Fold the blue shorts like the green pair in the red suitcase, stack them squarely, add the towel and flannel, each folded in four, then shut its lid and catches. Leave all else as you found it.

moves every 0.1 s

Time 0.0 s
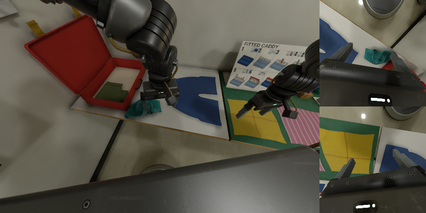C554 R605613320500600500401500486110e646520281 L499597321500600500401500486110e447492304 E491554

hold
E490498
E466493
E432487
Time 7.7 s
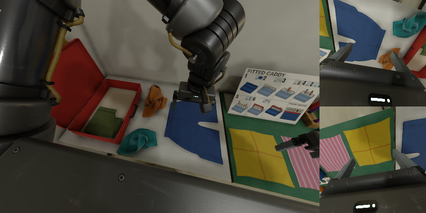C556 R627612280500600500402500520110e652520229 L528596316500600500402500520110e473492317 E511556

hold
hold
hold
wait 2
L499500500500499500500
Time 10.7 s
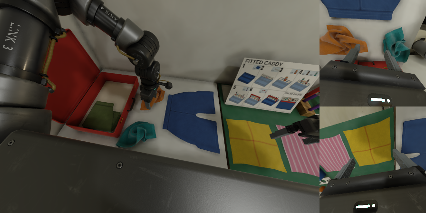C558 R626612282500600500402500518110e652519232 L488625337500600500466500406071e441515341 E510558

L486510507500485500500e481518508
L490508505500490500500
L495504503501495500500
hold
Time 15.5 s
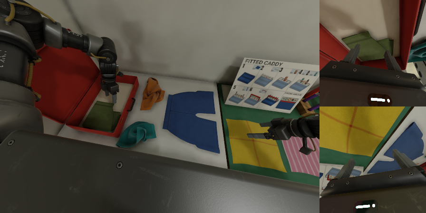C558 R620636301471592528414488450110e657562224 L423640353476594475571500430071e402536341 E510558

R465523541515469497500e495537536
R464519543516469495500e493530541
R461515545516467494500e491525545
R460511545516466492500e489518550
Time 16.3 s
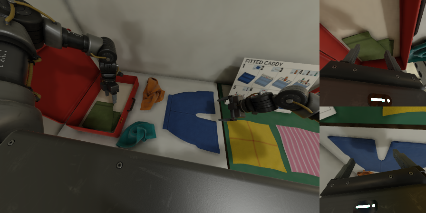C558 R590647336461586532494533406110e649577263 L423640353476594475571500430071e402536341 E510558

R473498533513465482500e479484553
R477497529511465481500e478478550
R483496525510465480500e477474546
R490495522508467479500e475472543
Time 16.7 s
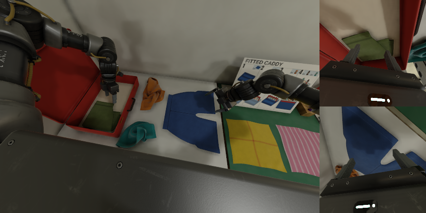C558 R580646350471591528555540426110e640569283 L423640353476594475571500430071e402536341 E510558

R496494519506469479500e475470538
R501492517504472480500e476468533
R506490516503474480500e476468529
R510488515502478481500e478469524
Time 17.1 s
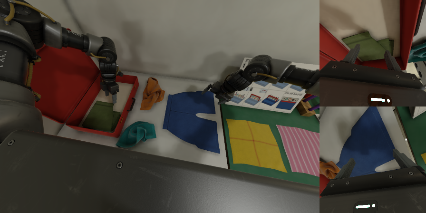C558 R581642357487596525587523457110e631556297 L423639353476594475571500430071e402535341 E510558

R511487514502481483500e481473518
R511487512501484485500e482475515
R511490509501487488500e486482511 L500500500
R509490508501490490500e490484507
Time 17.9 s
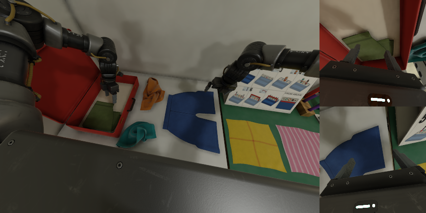C558 R587636363504597525598500482110e621544305 L423640353476594475571500430071e403536341 E510558

R500500500
hold
hold
R500500501500500500494 L506493504503498499495
R500501502500500500484 L513485509507496498487
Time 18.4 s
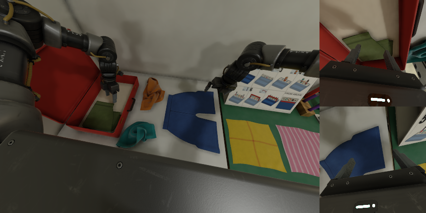C558 R587637363504597525598500482108e621544305 L425638354477595478573501431060e402535341 E510558

R501502503 L523478514510493496500
R502503505500500500484 L530477516512491496497
R502503507 L535483517513490495500
R501504508500500500490 L538492515512490495500
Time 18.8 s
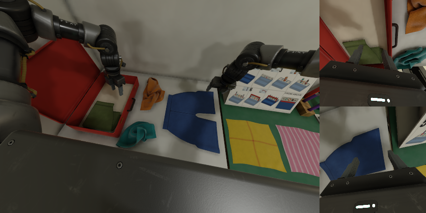C558 R587638366504597525598500482077e620545306 L437630361485599491581507441055e402530340 E510558

R501505509 L542498512511490495500
R501505510500500499490 L546499511510489496500
R503505510 L549500509510490496500e528501509
R503505510500500500491 L551500508510490495500e531499508
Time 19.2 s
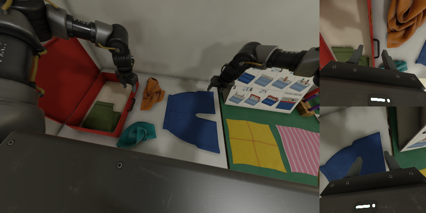C558 R588640370505597525598500482057e618546308 L456630365491600504589510455055e411531343 E510558

R502505510 L551500507510490495500e533502508
R501505511 L550499507509491495500
R502506511 L548501508507492495500
R502507510 L548504508506493495500
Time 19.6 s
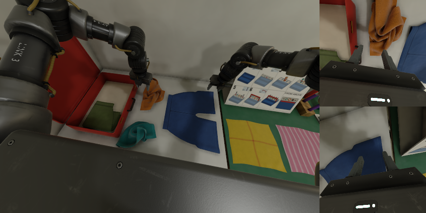C558 R589642374505597525598500482055e615548310 L476630368497599515594508468055e425532346 E510558

R502506509 L548507508505494495500
R502506509 L549509507505495495500
R502507509 L547512508505494495500
R502508509 L547514507505494495500e541513500
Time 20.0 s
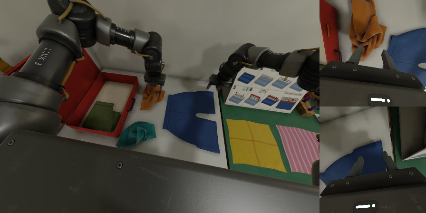C558 R590645378505597525598500482055e612551311 L496635371502598521597503476055e439537348 E510558

R502509509 L544515508504495496500e538516499
R502510509 L542517507504496496500e536519498
R502512509 L539520506e537520496
R501514509 L537525505502499499500
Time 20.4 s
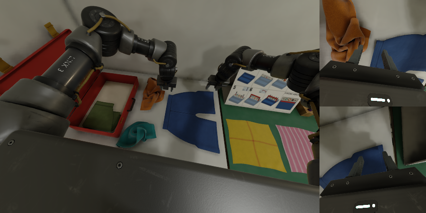C558 R591650382505597525598500482055e609554313 L513642373505597525598500481055e455544346 E510558

R502515509 L535530505
R502516508 L532533505
R501514507 L525529504500500500500
R500509505 L517521502
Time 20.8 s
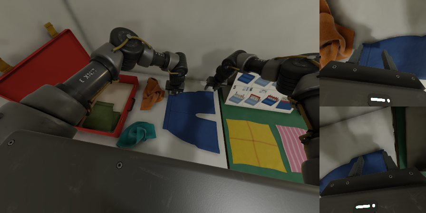C558 R591656385505597525598500482055e605559315 L525654375505597525598500482055e470556342 E510558

R499505502 L507511501
hold
R500499500 L500500500
hold
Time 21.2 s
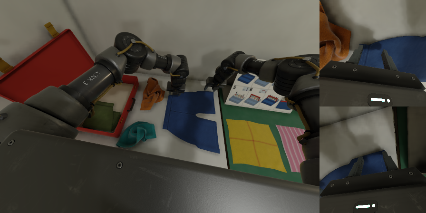C558 R591656385505597525598500482055e604560316 L526656375505597525598500481055e473558341 E510558

hold
R499502499 L499502500
R497504497 L498504500
R496507496 L498506500
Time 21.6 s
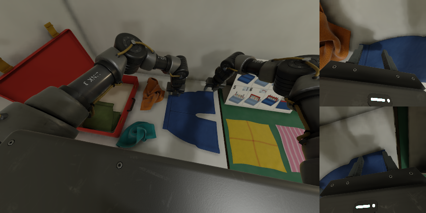C558 R591657385505597525598500482055e604561316 L526657375505597526598500481055e472559341 E510558

R497508497 L498508500
R498510498 L499510499
R499510499 L500510499
R500509499 L500508500
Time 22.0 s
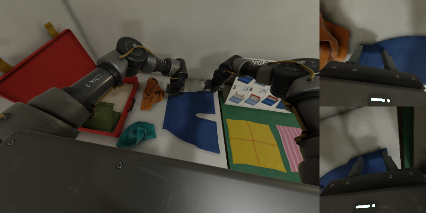C558 R590661384505597525598500482055e604563315 L525661375505597526598500481055e472562341 E510558

R500506500 L500506500
hold
L500501500
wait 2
R500502500 L500502500
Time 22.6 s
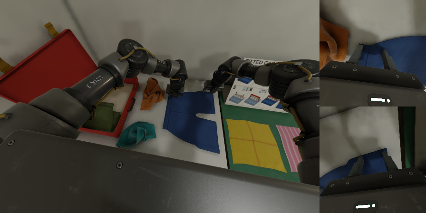C558 R590662384505597525598500482055e603564316 L525662375505597526598500481055e473563340 E510558

hold
R500502500 L500502500
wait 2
R499502500500500500492 L501502499500500500492
R497502500500500500490 L503502499500500500490
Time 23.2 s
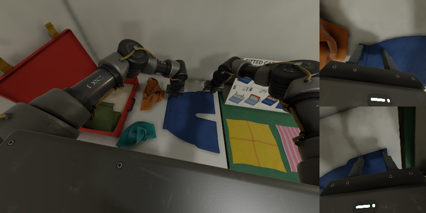C558 R590663384505597525598500482055e603565316 L525663375504596526598500482055e473563341 E510558

R496502501500500500490 L504502499500500500490
R496502501 L504502499
R497502501500500500490 L503502500499500499490
R496502501500500500490 L504502500499500499490
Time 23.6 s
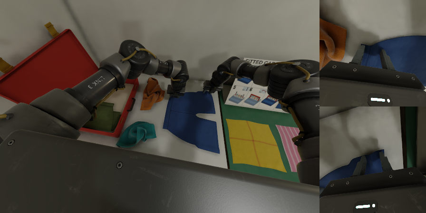C558 R589663384505597526598500482035e602565316 L527663375505597526598500481043e475563340 E510558

R496502501500500500490 L504502500500500500490
R495502501500500500490 L504502499500500500490
R496502501500500500494 L504502499500500500490
R496502501500500500490 L503502500500500500490
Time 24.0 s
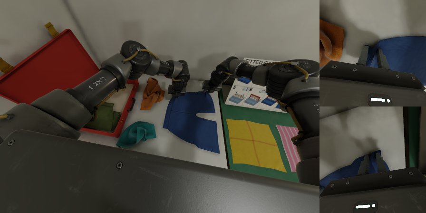C558 R587663385505596526598500482020e601565317 L528662375505597526598500482026e476564339 E510558

R496502501500500500493 L503502500500500500490
R497502501499500501492 L503502500500500500492
R497502501 L504502500e501505498
R497502501500500500500 L503503500e501509499
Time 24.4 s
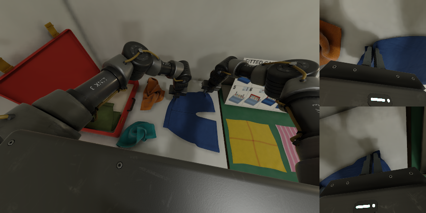C558 R586663385504597525598500482007e601565317 L530662375505596526598500481009e477564339 E510558

R496502501 L503503500
R496502501500500500495 L503503500
hold
hold
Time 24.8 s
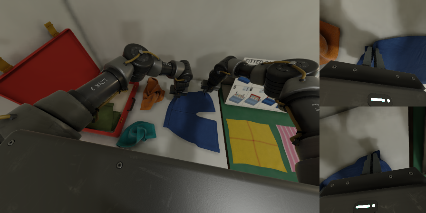C558 R585662385505597526598500482004e600565317 L531662374505596526598500481009e478565338 E510558

hold
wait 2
R499494500500500500500 L501497499
R499485499 L500492499
R499474497501500500500 L500485498501500499500
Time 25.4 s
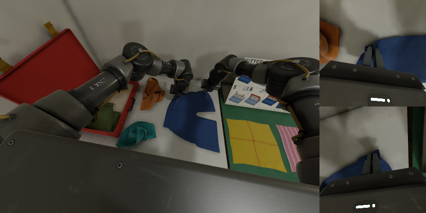C558 R584660385505597526598500482004e601563317 L531660374505597526598500481008e477564338 E510558

R499467494 L499480496501500499495
R499464491502500499500e515472495 L499477495502500499500
R498465490502500499500 L498478493502500500500
R498466487503500499500 L498479492503500500500
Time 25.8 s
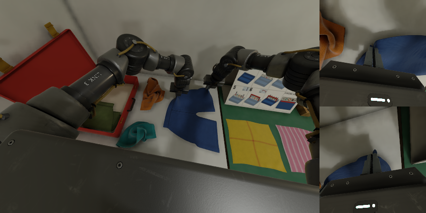C558 R584648382505596528598500482004e607553314 L531654372506596528598500481004e474558340 E510558

R497467484503500500500 L498480490503500500500
R497469481503500500500 L498481488503500499500
R496471479503500500500 L498482487503500499500
R496472477503500499500 L497483486504500500500
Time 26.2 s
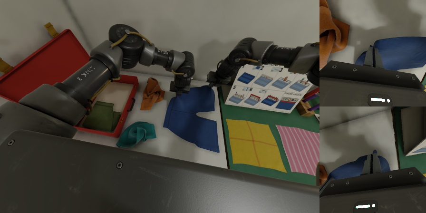C558 R582634374506594533598500482004e615544309 L530645367507594533598499481004e471552342 E510558

R496474476503500499500 L497484485504500500500
R495476474504500499500 L497486484504500500500
R495478472504500499500e510482489 L497487483504500499500
R495480471503500499500 L496488482504500499500
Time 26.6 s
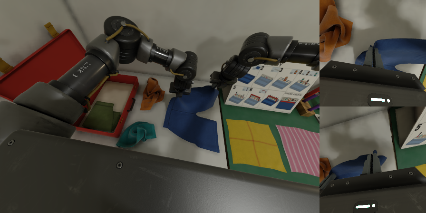C558 R580624364507592538598500482004e621537304 L529639361508592538598500481004e470548342 E510558

R495482470503500499500 L496489481504499499500
R494484468503500499500 L496490481503499500500e509483495
R494487469503500499500 L497492481503500500500e512479493
R496491474503500500500 L497494484503500500500e510484494
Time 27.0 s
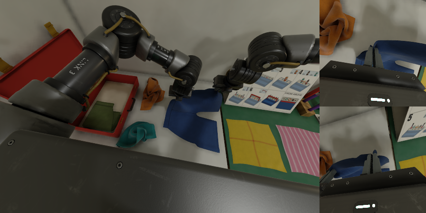C558 R578617351508590543598500482004e624532300 L527635353508590543598500481004e472542341 E510558

R497494481502500500500 L497497488502500500500
R498497490 L498499494
hold
hold
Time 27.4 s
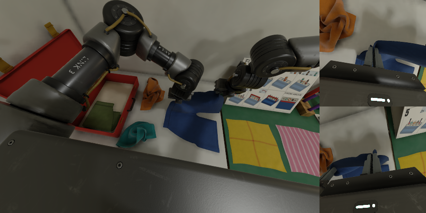C558 R577615346508589545598500482004e625530299 L526634350509589545598500481004e474540340 E510558

hold
hold
hold
hold
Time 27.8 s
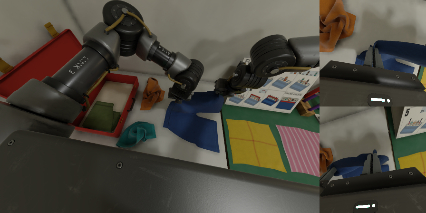C558 R577615346508589545598500482004e625530299 L526634350509589545598500481004e474540340 E510558

hold
hold
hold
R500500501 L500500500 B499500500
R500500502 L500500502 B498500500
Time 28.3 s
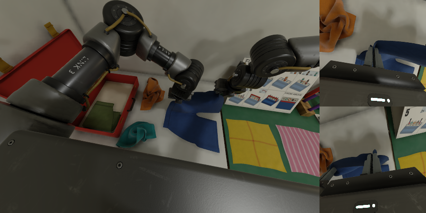C558 R577615347508589545598500482004e624530299 L526634350509589545598500481004e474540340 E510558

R500499503 L501500503 B496500500
R500499504 L501499505 B495500500
R501499506 L501499506 B494500500
R501500508 L501499507 B493500500
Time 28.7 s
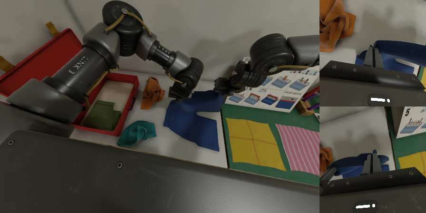C558 R577615348508589544598500482004e624530300 L527634353509589545598500481004e473540340 E510558

R502500509 L501500509 B491500500
R502500510 L501500510 B490500500
R502499511 L501500511 B489500500
R501499512 L502500512 B488500500
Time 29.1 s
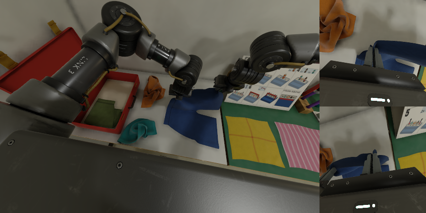C558 R578615353508589544598500482004e624531300 L528634357508589545598500481004e472541340 E510558

R502499513 L502500513 B487500500
R502499514 L502499514 B486500500
R503500515 L502499515 B485500500
R503500515 L503499516 B484500500
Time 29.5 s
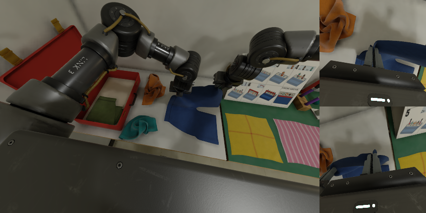C558 R579615358508589544598500482004e623532301 L529634362508589544598500481004e471541341 E510558

R503499516 L503500517 B484500500
R502499517e494497504 L503500517 B483500500
R503500518e494498504 L502500517 B483500500
R503499518e495501504 L502499517 B483500500
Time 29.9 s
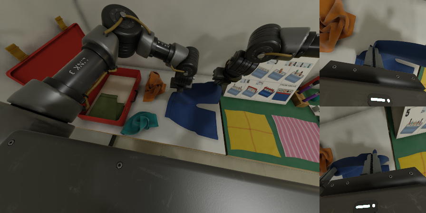C558 R580615365508589544598500482004e622532302 L530634369508589544598500481004e471542341 E510558

R503499517 L503499518 B483500500
R503499517 L504499518 B482500501
R504500518 L503500517 B482500501
R503500517 L502500517 B483500500
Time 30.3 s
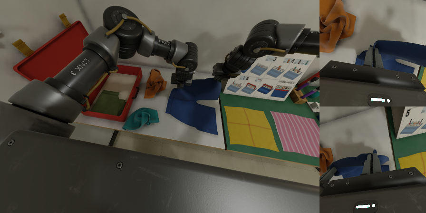C558 R582615373508589544598500482004e620533304 L531634376508589544598500481004e472543341 E510558

R502499517 L503500518 B483500500
R503500517 L503500517 B483500500
R503500517 L503500516 B483500500
R503500516 L503499515 B484500500
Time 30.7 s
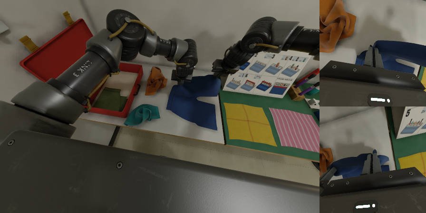C558 R583615380508589544598500482004e617535306 L533634384508589544598500481004e473545340 E510558

R502499515 L503499515 B485500500
R503499514 L502500515 B486500500
R503500514 L502500515 B486500500
R502500513 L502500513 B488500500
